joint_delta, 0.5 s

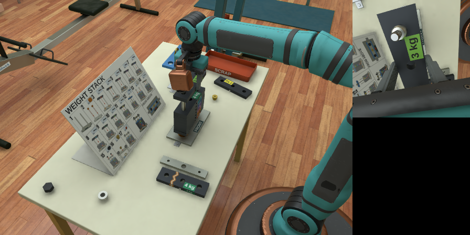R joints -32 -6 104 0 81 -102, 516 286 224, 0 0 -100, -72 -70 0, 54. Base. Camera -282 629 914, 67 -24 -71, -34 -94 0

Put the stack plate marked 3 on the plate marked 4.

R500507558500435501494 B500500500
